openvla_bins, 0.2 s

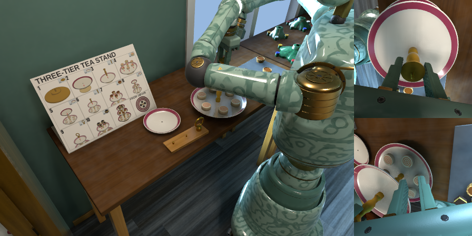R 228 -295 1149, -27 89 37, 59 -15 79, 19. L 184 -224 1014, 0 74 67, -46 -59 66, 35. Base. Camera 752, 0 -74 -67

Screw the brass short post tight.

128 128 128 128 128 128 43 128 128 128 128 128 127 120 128 128 128
